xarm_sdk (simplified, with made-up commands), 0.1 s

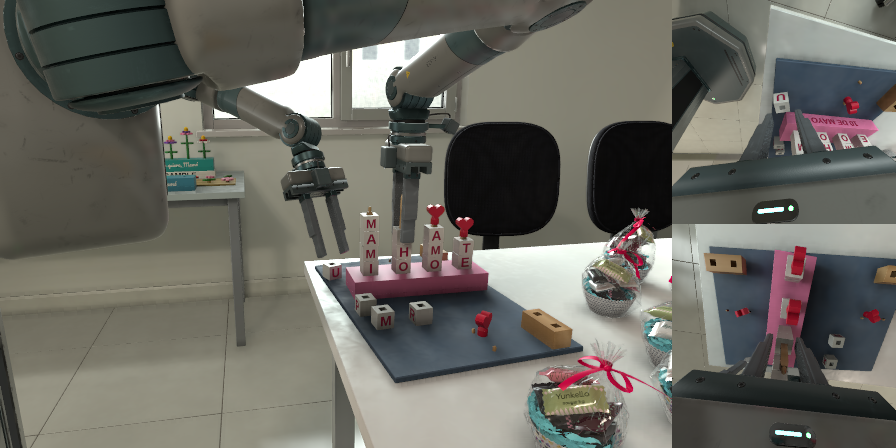R 572 55 905, -2 0 -100, -34 -94 0, 41. L 489 174 853, 0 -50 -86, 100 0 0, 41. Base. Camera 20 -628 1151, 49 83 -26, 86 -51 0
right.set_servo_cartesian([572.0, 54.9, 904.8, 179.8, 1.3, -20.2])
right.set_gripper_position(273)
left.set_servo_cartesian([489.4, 174.4, 853.2, 180.0, 30.1, 90.0])
left.set_gripper_position(270)
base.move(0.0, 0.0, 0.0)

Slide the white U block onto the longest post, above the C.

right.set_servo_cartesian([571.3, 55.0, 924.8, 179.8, 1.2, -20.2])
left.set_servo_cartesian([489.1, 174.7, 853.5, 180.0, 30.1, 90.0])
